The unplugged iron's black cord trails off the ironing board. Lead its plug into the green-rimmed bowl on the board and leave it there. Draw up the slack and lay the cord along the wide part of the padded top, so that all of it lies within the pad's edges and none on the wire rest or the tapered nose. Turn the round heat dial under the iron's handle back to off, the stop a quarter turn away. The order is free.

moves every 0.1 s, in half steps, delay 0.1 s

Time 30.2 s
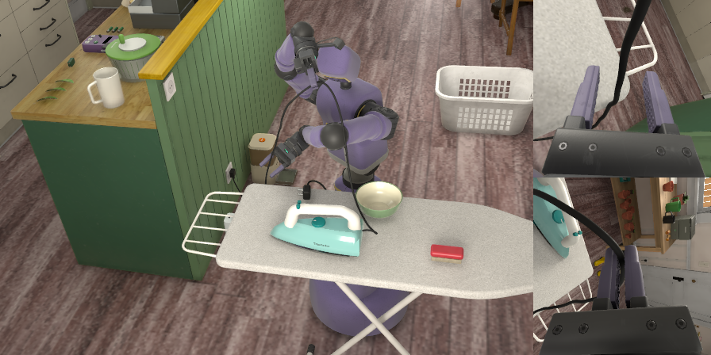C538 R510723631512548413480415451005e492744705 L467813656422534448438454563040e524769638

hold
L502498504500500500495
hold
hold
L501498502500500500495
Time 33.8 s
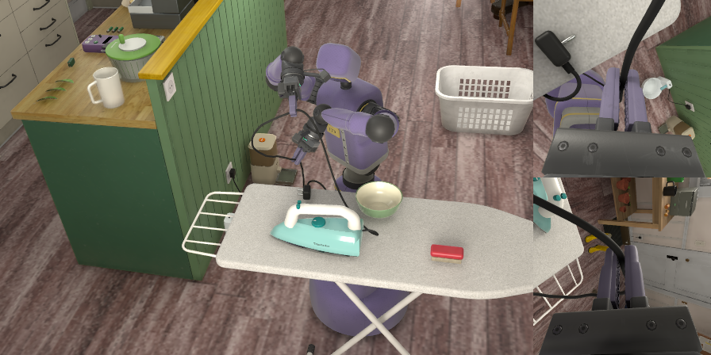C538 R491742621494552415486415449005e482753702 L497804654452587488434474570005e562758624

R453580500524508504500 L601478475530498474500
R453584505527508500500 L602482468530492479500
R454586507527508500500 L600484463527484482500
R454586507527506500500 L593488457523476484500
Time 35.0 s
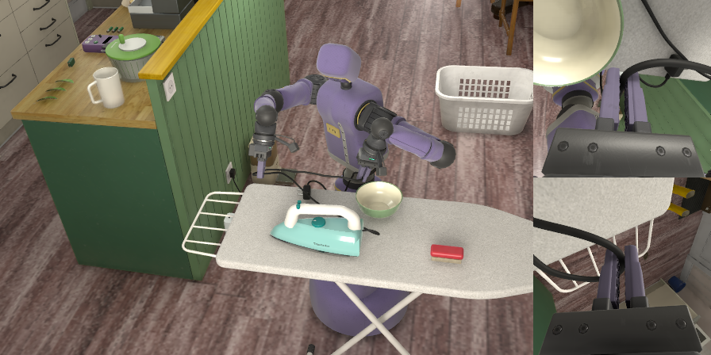C538 R465794621482588455480452415005e477770696 L542802620468595496406467494005e603787630

R486562513514500506500 L545508433501444497500e509522509
R485558514514500506500 L544508436502446499500
R491544513511500504500 L537506453502458499500
R492528511506500504504 L525502470501472497504
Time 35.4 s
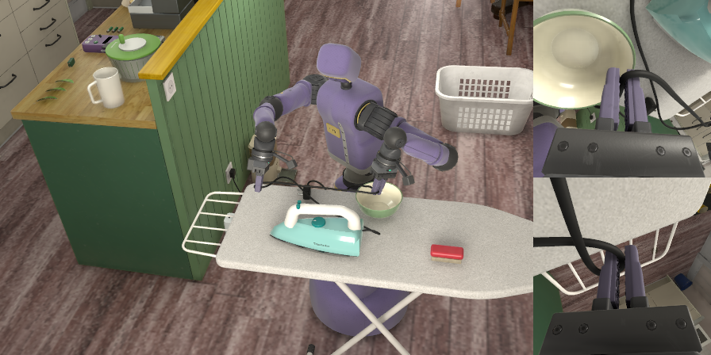C538 R462808623479591465481461410005e476776695 L551804606471595487415468458006e606792632

R492512511 L517500485499484498500
R487504511502500504500 L513498496499490498504
L513496498
hold
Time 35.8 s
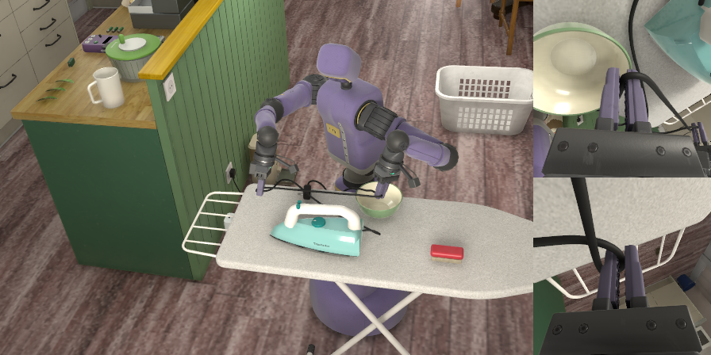C538 R463810623479592467481463409005e476778695 L552805604472595485418468452006e606792633

hold
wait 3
R483500511499500503500
R484508508496506502500 L511498499498496496500
R486518503492514497500 L510500497
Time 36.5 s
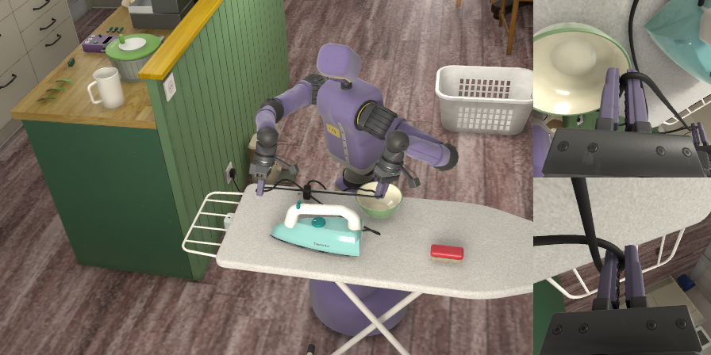C538 R463810623479592466481462409005e476778695 L552805603472595485418468452006e606792632

R488532495487524491500 L507502496498498496500
R490542489483534488500 L505504496496500497500
R493546486480538487500 L501504497497502499500
R497546486478536486500 L500504500499502498500
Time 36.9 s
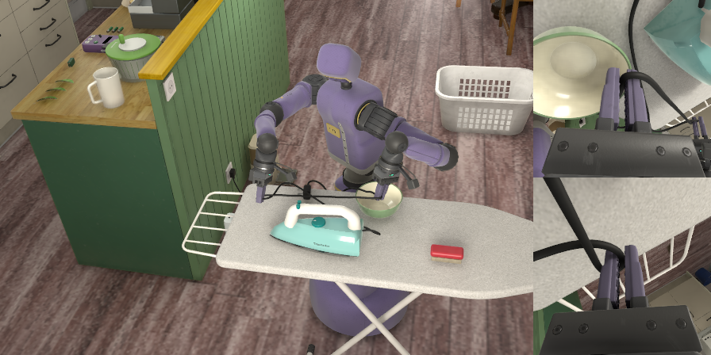C538 R462817620479590462462457418005e476782694 L552806603473595485417469454005e606792632

R499536489481528489500 L500502500499502498500
R499522494489520492500 L499500503
R502510499493510495500 L499500503
L501500502499500498500
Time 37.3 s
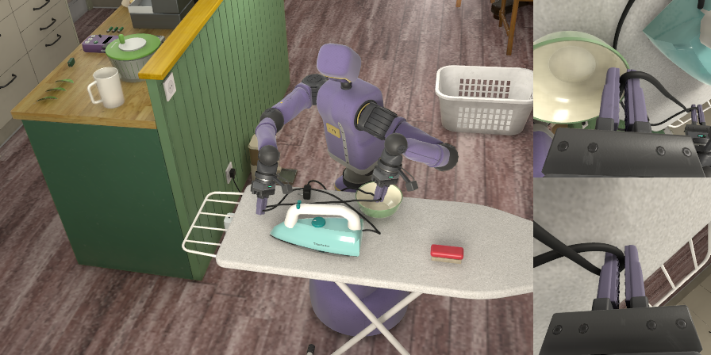C538 R462826617478587457442452434005e476788694 L551807602473595485416469456005e606792632

L502498504
R500496504500502500500
hold
hold
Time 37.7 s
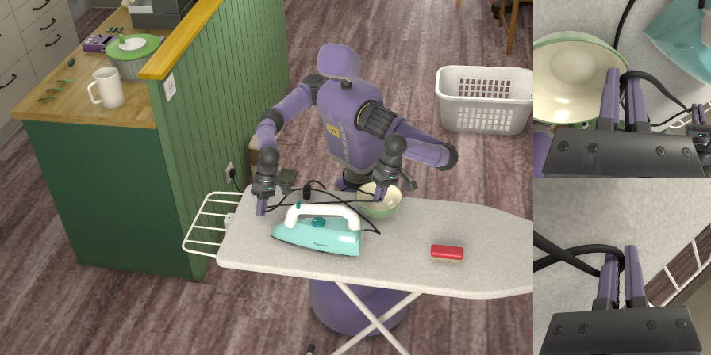C538 R462826617478587456441452435005e476788694 L551807602474595485416469456005e606792632

R500498504497506499539
R500498504496512495500
R500498504495520489500
R502500504493526486500
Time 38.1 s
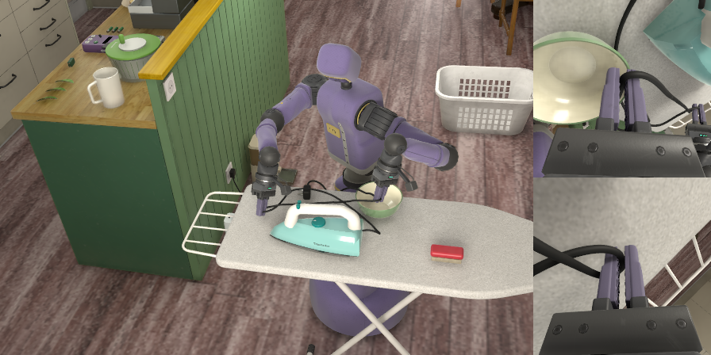C538 R462826616477587456437452439008e476788694 L552807602474595485416469456005e606792632

R504500503495522489500
R503496505495514494500
R504484509
R507472514499502498500
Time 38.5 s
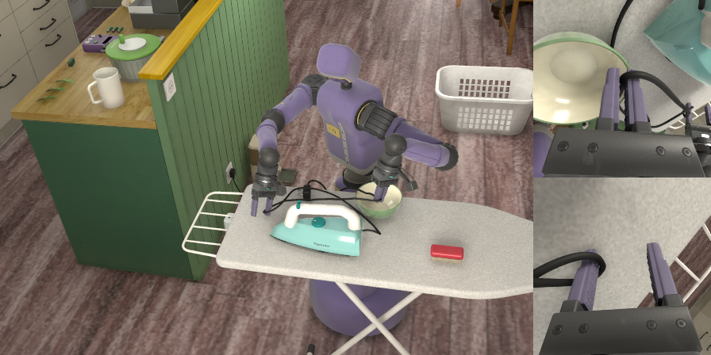C538 R462825616477587456425456452044e476788694 L552807602474595484416470456005e606792632

R511452522
R513438527
R511446523
R508464516
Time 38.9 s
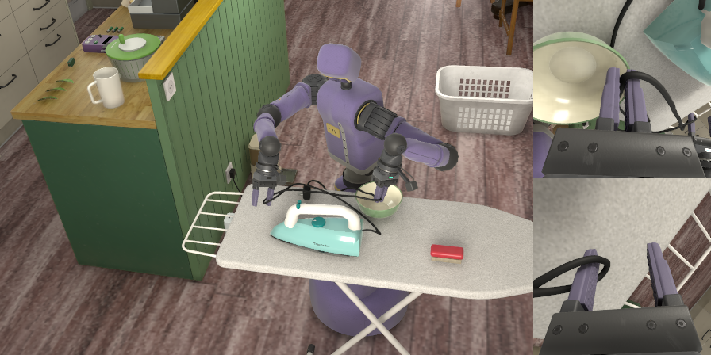C538 R464814620477587455424456453044e472782697 L552807602474595484416470456005e606792632

R504482509
hold
hold
hold
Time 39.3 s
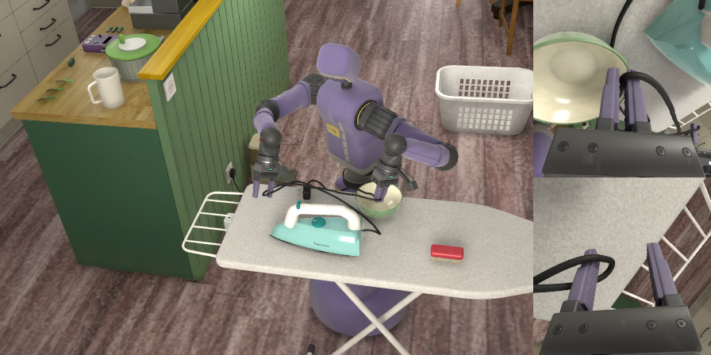C538 R465811621478587456424456453044e472781698 L552807602474595484416470456005e606792632

R500498504502492504500
R497500504504482507500
R496500500508470512500
R495500498510462515500
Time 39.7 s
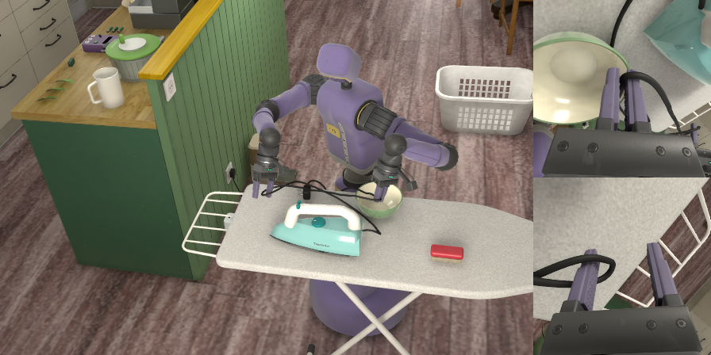C538 R464811621479587456431454444044e472781698 L552807602474595484416470456005e606792632

R493500499511458517500
R490498503511458517500
R492488511511460514500
R499474516512462510500
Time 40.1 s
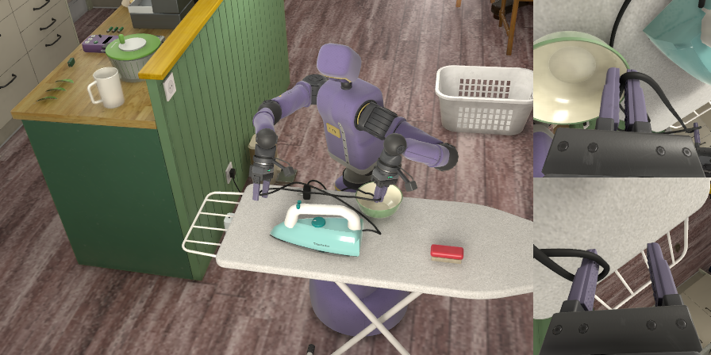C538 R463811620482588457457453423044e474780696 L551807602474595485415470456005e606792632

R502460523509470505500
R506456530508478498500
R504462527506486499500
R502476519504492500500
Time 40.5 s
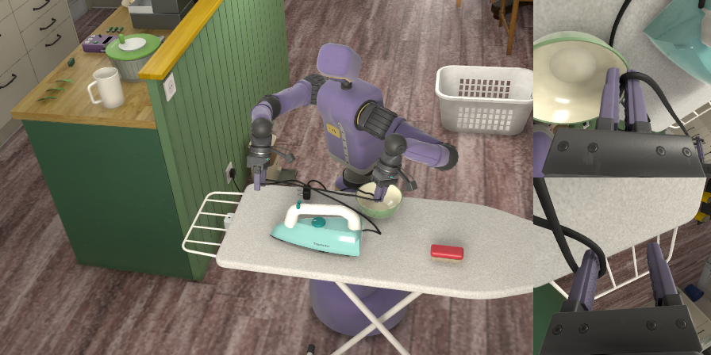C538 R464803624489591460475458413044e474776697 L551807602474595485416469456005e606792632

R502488513502496499500
hold
hold
hold
R497496495495500503500
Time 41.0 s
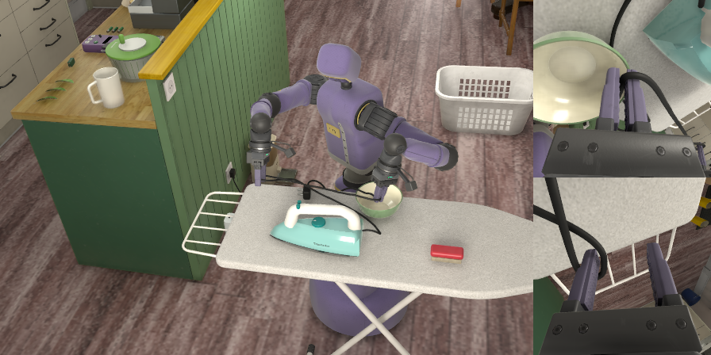C538 R464801625491591460477459412044e474774698 L551807602473595485416469456005e606792632

R499490480487500504500
R507478474480500505500
R515462477479500503495
R528450498490498498500
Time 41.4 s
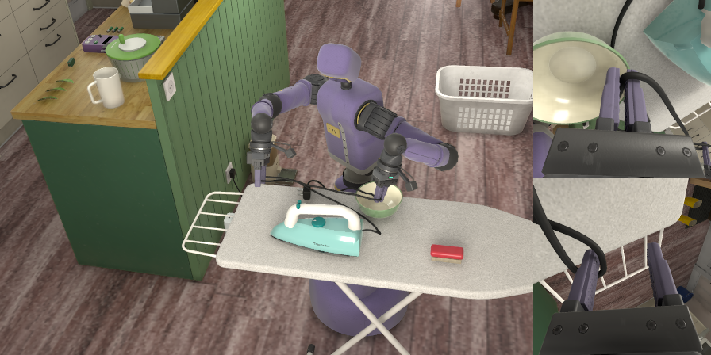C538 R465798620488587453478451415044e475774697 L552807602474595484416470456005e606792632

R540450523502498495500
R560472546511498490500
R575494563515498486500e482504518
R581506570518498482500e481512516
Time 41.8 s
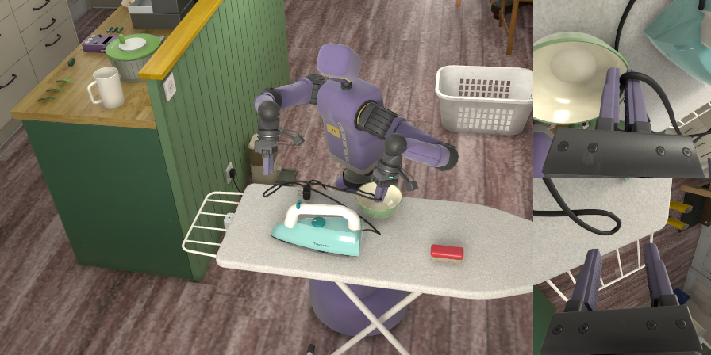C538 R474789623492587452478452415039e475769698 L552807602474595484416470456005e606792632

R582514569520498481500e486514509
R584530559518500482500
R582544545514502482500
R571554528510502484500
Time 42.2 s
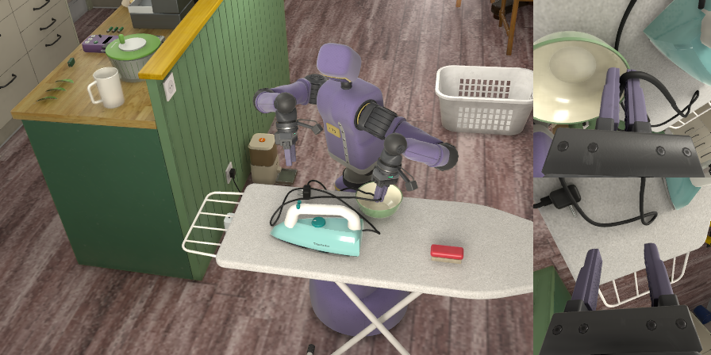C538 R492792637504593463473465410039e471772701 L552807602474595484416470456005e606792632

R560556513507502488500
R541544507505502491500
R525526506502502495500
R511512504
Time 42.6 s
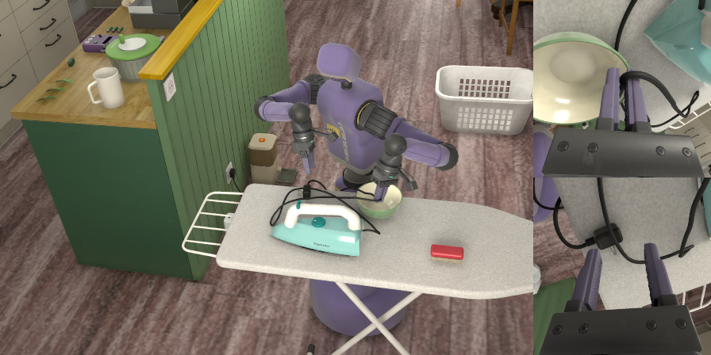C538 R505804640512594468469473409039e471779699 L552807602474595485416470456005e606792632

hold
R502498504
R502498504
hold
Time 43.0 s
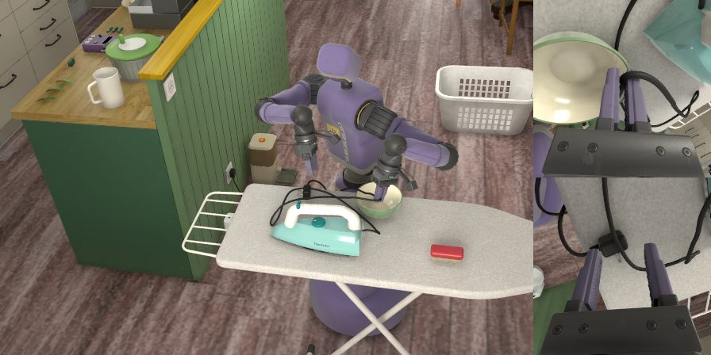C538 R506805640512594468468473409039e471780699 L552807602474595484416470456005e606792632

hold
R499498503
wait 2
R504508503501500502495
R508518503500502504500
R516532501500502509500
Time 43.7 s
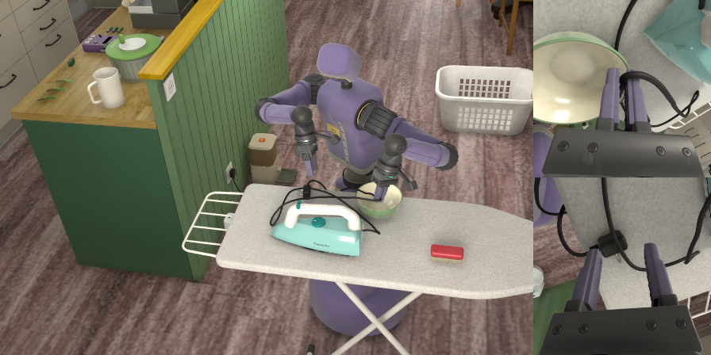C538 R506806640512594468468473409039e471780699 L552807602474595484416470456005e606792632

R522546500502502513500
R522550500501502511496
R515548499500502509500
R510540497501502506500
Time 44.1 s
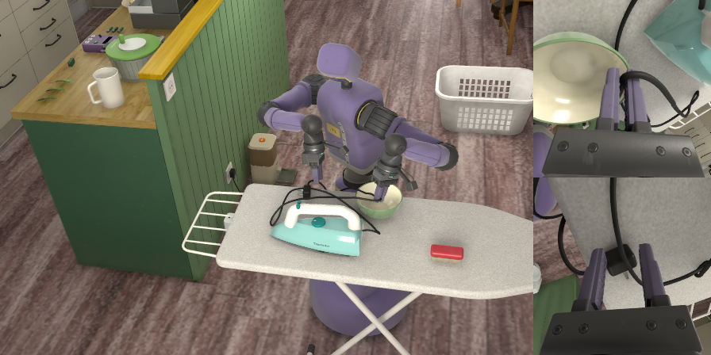C538 R510815639504595469469472409030e474783696 L552807602474595484416470456005e606792632

R506534495
R503526496
R501518497
R500510500
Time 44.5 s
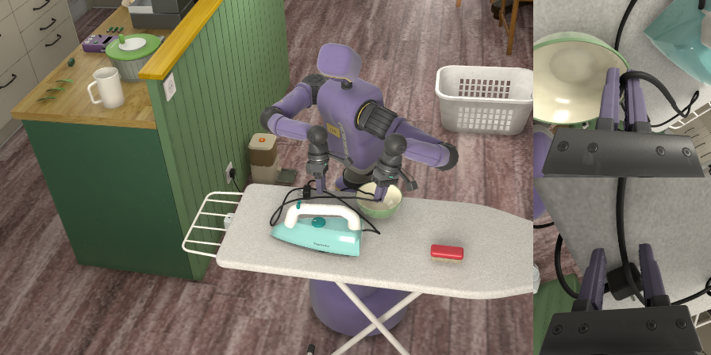C538 R511824637501595469469471409030e475787694 L552807602474595484416470456005e606792632

hold
hold
R502498504500500500495
hold
hold
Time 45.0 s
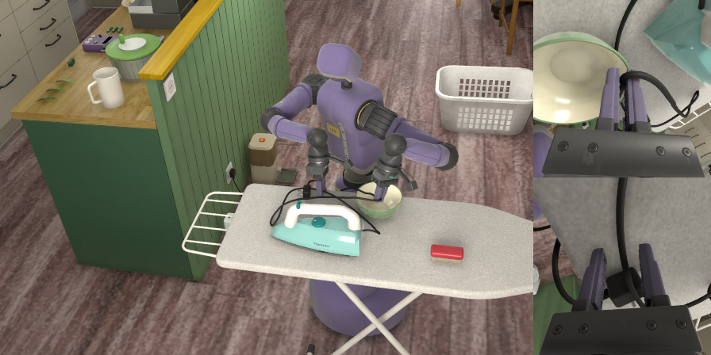C538 R512825637501595470469471409030e475787694 L552807602474595484416470456005e606792632

R499498503498500501495
hold
R500498504500500500495
hold
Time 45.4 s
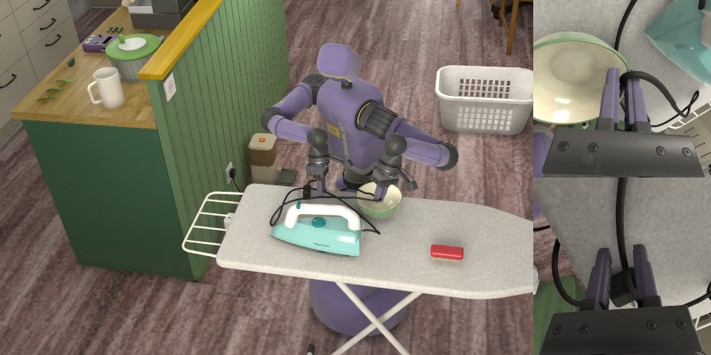C538 R512825637501595469469471410020e475787694 L552807602474595484416470456005e606792632

R500498504500500500495
hold
R501498502500500500497
hold
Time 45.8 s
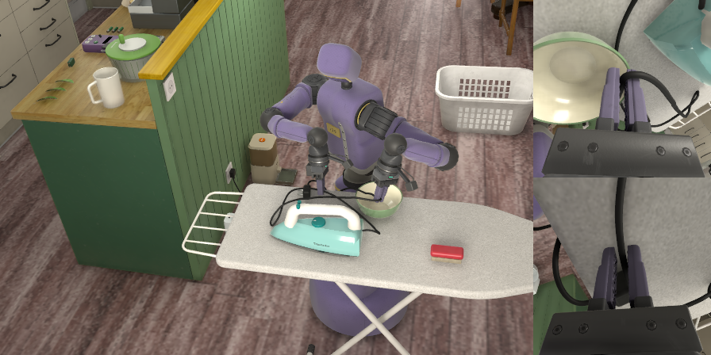C538 R511825637501595469469471409010e475787694 L552807602474595484416470456005e606792632

R502500504500500500497
R500500504
hold
R500498504500500500504
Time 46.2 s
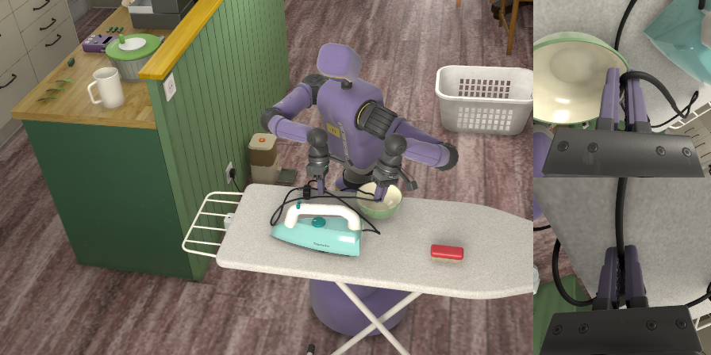C538 R512825637501595470469471409004e476787694 L552807602474595484416470456005e606792632

hold
hold
hold
hold
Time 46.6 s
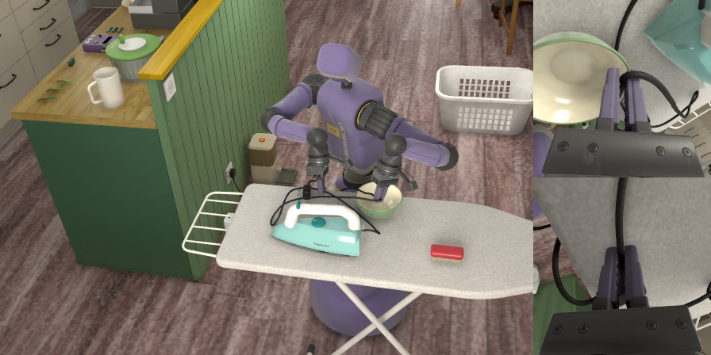C538 R511825637501595470469471409005e475787694 L552807602474595484416470456005e606792632

R502496490
R503496474498500501500
R506498453494500501500
R507500437489498501500
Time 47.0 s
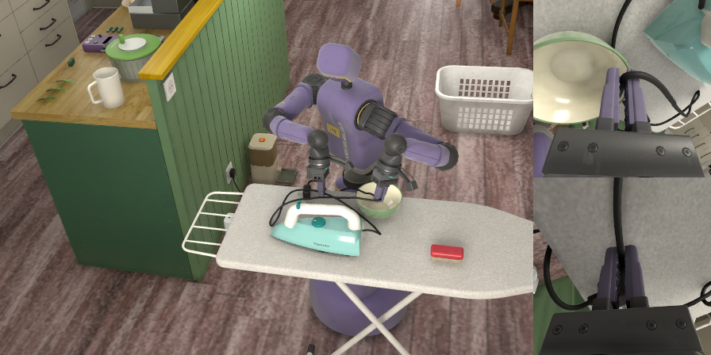C538 R512825632500595469469471409005e478787692 L552807602474595484416470456005e606792632

R511508430480498501500
R514514433476496501500
R511512450480496501500
R507508470485498501500
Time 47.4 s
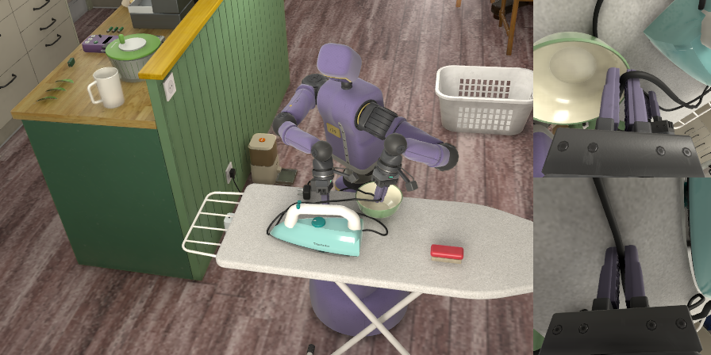C538 R514827617501591458471460413005e486788687 L552807602474595484416470456005e606792632

R505504487
hold
hold
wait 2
R501498502500500500527
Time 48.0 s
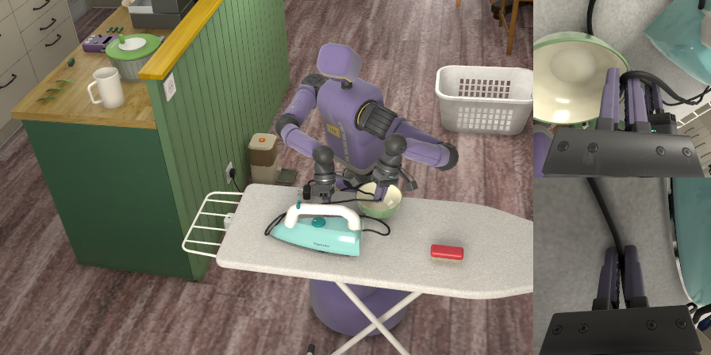C538 R515828614501588453472455415005e488789686 L552807602474595484416470456005e606792632

hold
R500498504
hold
hold
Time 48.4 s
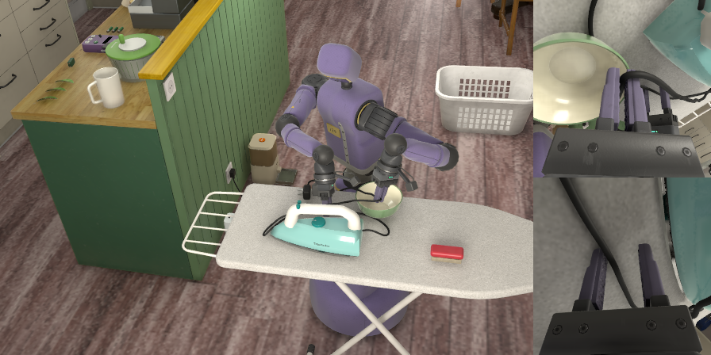C538 R515827613501588453472455415030e488789686 L552807602474595485416470456005e606792632

hold
hold
hold
R500504509503500501505
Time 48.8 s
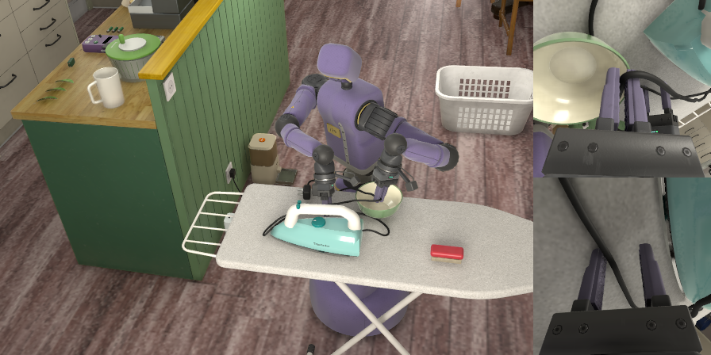C538 R515827613501588452472455415030e488789686 L552807602474595484416470456005e606792632

R498494514
R495482522
R490460534499500498500
R483444544501502497500
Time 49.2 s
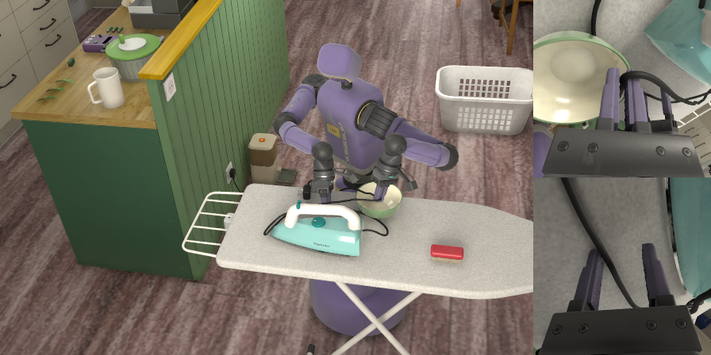C538 R514824616501588453472455415035e486788687 L552807602474595484416469456005e606792632

R475444559503504492500
R466452572503504488500
R458466583505506482500
R453478590506508477500
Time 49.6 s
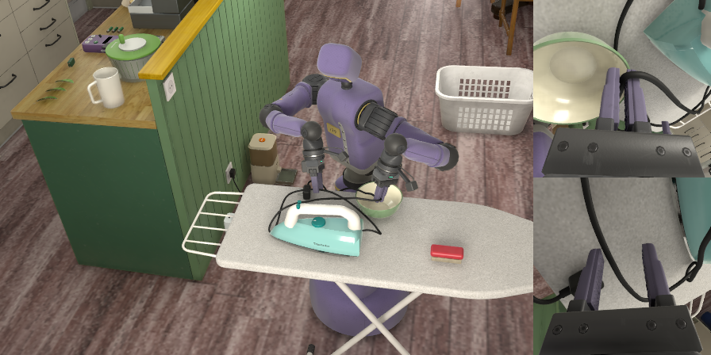C538 R507813630506589454467458415035e475784695 L552807602474595485416469456005e606792632

R453490594506508475500
R457498594505508473508
R466516594504506467500
R476534592502504463500
